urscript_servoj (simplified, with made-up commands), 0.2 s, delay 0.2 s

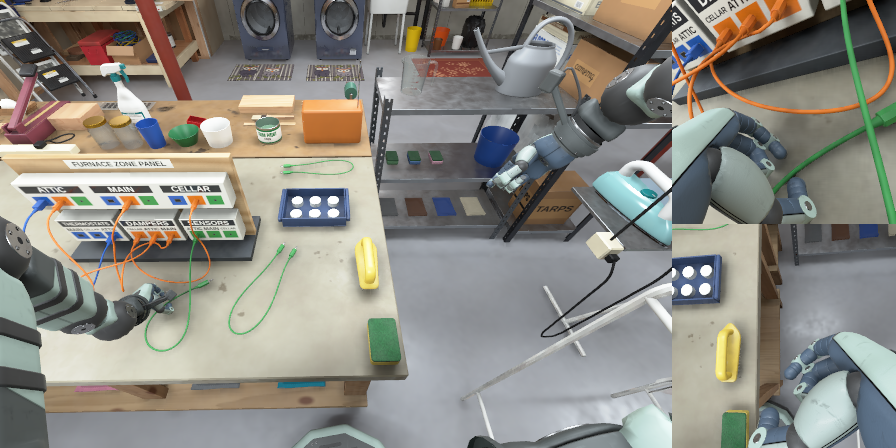R joints 167 43 4 92 34 -60 13, 462 -333 351, -19 80 -57, 59 -37 -72, 20, tips 14 17 91, 14 62 92, 5 37 62, -8 34 55. L joints 112 21 -15 102 -15 31 14, 514 367 2, 16 -24 -96, -83 -55 0, 12, tips 15 -22 91, 14 -57 92, 5 -37 63, -8 -34 55. Torso joints 825. Base. Head -8 49. Camera 132 -12 676, 65 -10 -75, -15 -99 0
right: servoj([2.9115, 0.7519, 0.0661, 1.6016, 0.5979, -1.0524, 0.2351])
right: rq_move(193)
right: set_thumb([0.014, 0.017, 0.091])
right: set_index([0.014, 0.062, 0.092])
right: set_middle([0.005, 0.037, 0.062])
right: set_ring([-0.008, 0.034, 0.055])
left: servoj([1.9481, 0.3632, -0.2574, 1.7750, -0.2596, 0.5448, 0.2423])
left: rq_move(216)
left: set_thumb([0.015, -0.022, 0.091])
left: set_index([0.014, -0.057, 0.092])
left: set_middle([0.005, -0.037, 0.063])
left: set_ring([-0.008, -0.034, 0.055])
set_torso([0.825])
set_base([0.000, 0.000, 0.0000])
set_head([-0.1465, 0.8495])

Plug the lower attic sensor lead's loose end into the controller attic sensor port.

right: servoj([2.9087, 0.7509, 0.0675, 1.5998, 0.5971, -1.0528, 0.2359])
right: rq_move(192)
right: set_thumb([0.014, 0.017, 0.090])
right: set_index([0.013, 0.062, 0.092])
right: set_ring([-0.009, 0.034, 0.056])
left: servoj([1.9345, 0.3641, -0.2488, 1.7589, -0.2501, 0.5338, 0.2560])
left: rq_move(215)
left: set_thumb([0.014, -0.021, 0.091])
set_base([0.000, 0.000, 0.0001])
